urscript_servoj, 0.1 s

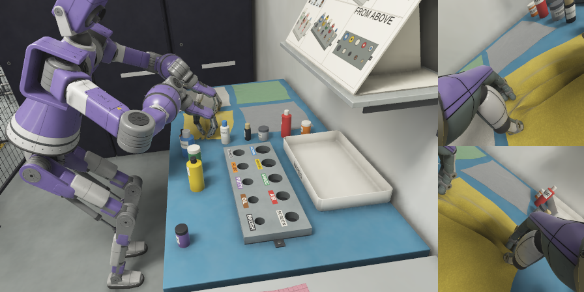R joints 91 41 -78 122 -151 88 -100, 496 -94 15, 1 0 -100, 100 -6 1, 7, tips 16 38 123, 21 60 125, 4 60 125, -13 55 121. L joints 85 39 -68 116 29 -83 65, 524 90 15, 2 0 -100, -100 6 -2, 45, tips 14 -12 124, 22 -68 126, 4 -77 125, -13 -60 122. Torso joints 357. Base. Camera 482 -1158 597, 5 85 -52, 99 -10 -8
servoj([1.5937, 0.7191, -1.3628, 2.1280, -2.6283, 1.5388, -1.7456]) # right
rq_move(237) # right
set_thumb([0.016, 0.038, 0.123]) # right
set_index([0.021, 0.060, 0.125]) # right
set_middle([0.004, 0.060, 0.125]) # right
set_ring([-0.013, 0.055, 0.121]) # right
servoj([1.4819, 0.6880, -1.1874, 2.0320, 0.5133, -1.4521, 1.1401]) # left
rq_move(135) # left
set_thumb([0.014, -0.012, 0.124]) # left
set_index([0.022, -0.068, 0.126]) # left
set_middle([0.004, -0.077, 0.125]) # left
set_ring([-0.013, -0.060, 0.122]) # left
set_torso([0.357])
set_base([0.000, 0.000, 0.0000])

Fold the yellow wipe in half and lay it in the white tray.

servoj([1.5926, 0.7187, -1.3642, 2.1268, -2.6300, 1.5376, -1.7453]) # right
rq_move(227) # right
set_thumb([0.015, 0.035, 0.124]) # right
set_index([0.021, 0.060, 0.124]) # right
set_middle([0.004, 0.060, 0.124]) # right
servoj([1.4763, 0.6880, -1.1921, 2.0271, 0.5154, -1.4491, 1.1385]) # left
rq_move(189) # left
set_thumb([0.016, -0.034, 0.121]) # left
set_index([0.021, -0.057, 0.123]) # left
set_middle([0.005, -0.071, 0.124]) # left
set_ring([-0.013, -0.066, 0.122]) # left
